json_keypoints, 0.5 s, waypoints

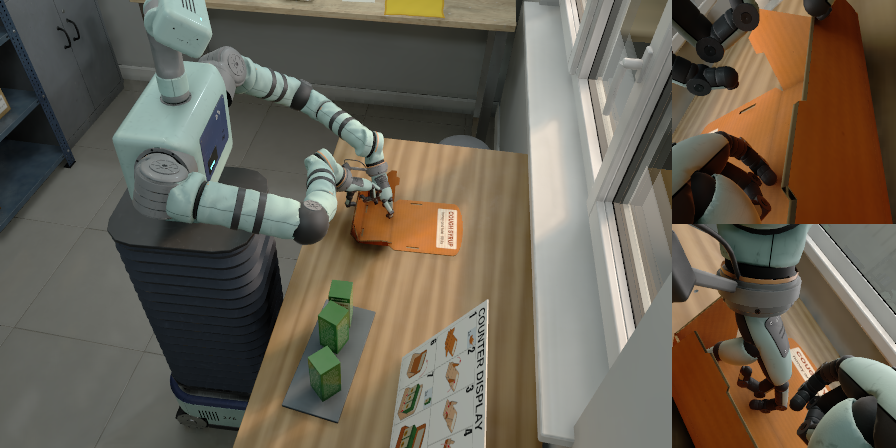R 423 110 76, 10 3 -99, 94 32 10, 28, tips 11 13 90, 13 70 91, 5 37 63. L 472 164 1, 0 1 -100, -60 80 1, 33, tips 12 -8 91, 12 -72 91, 5 -37 63. Base. Camera 521 -1025 1161, -11 69 -71, 99 13 -2
{"right": {"points": [411.9, 105.9, 195.4, 400.8, 102.3, 73.6, 446.1, 117.6, 78.5], "thumb": [11.3, 12.8, 89.9], "index": [12.8, 70.0, 91.5], "middle": [5.1, 36.8, 62.6]}, "left": {"points": [472.1, 163.3, 121.2, 456.2, 185.4, 1.4, 488.2, 142.9, 1.1], "thumb": [12.1, -8.4, 90.9], "index": [12.4, -71.7, 91.2], "middle": [5.3, -36.7, 62.5]}, "base": [0.0, 0.0, 0.000]}

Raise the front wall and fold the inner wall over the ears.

{"right": {"points": [401.1, 107.3, 208.0, 389.0, 103.3, 86.1, 436.8, 119.6, 91.3], "thumb": [12.1, 9.3, 90.3], "index": [12.8, 69.9, 91.4], "middle": [5.1, 36.8, 62.7]}, "left": {"points": [471.8, 165.1, 109.8, 454.5, 188.1, -9.8, 486.9, 145.2, -10.6], "thumb": [14.3, -6.2, 89.9], "index": [12.5, -69.5, 93.2], "middle": [5.1, -36.7, 62.7]}, "base": [-0.1, 0.0, 0.000]}
